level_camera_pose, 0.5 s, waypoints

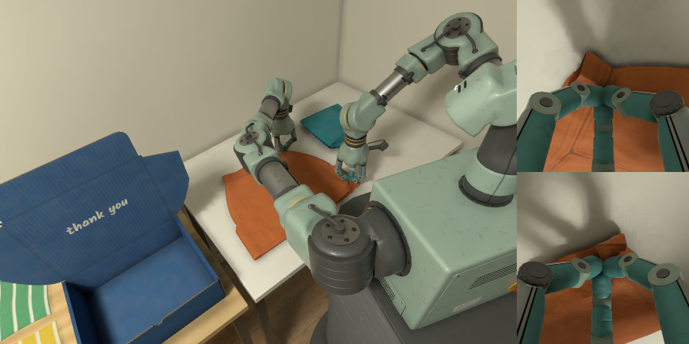R 208 756 696, 0 100 0, -41 0 -91, 0, tips 0 -9 143, 7 4 143, -6 2 142. L 1 759 866, 0 100 0, 100 0 10, 0, tips 0 7 143, 5 -2 142, -5 -2 143. Base. Camera 785, -8 71 70, 99 11 0
R552689424500600500459500409000t500500500i500500500m500500500 L500690467500600500600500510000t500500500i500500500m500500500 B500500500

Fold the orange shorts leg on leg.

R552687424500600500459500409028t500524483i471483473m528485475 L500688466500600500600500510000t500498503i499500504m500500504
